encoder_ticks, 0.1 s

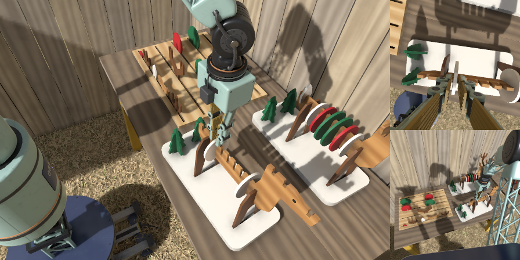R joints 24 30 115 1 35 -31, 643 -273 243, 1 1 -100, 10 -99 -1, 16. Torso joints 128. Base. Camera 336 -698 875, 31 57 -76, 89 -46 1
2324,2385,3356,2057,2449,1696,16,128,0,0,2048

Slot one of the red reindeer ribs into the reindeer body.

2324,2382,3355,2057,2453,1697,22,128,0,0,2048
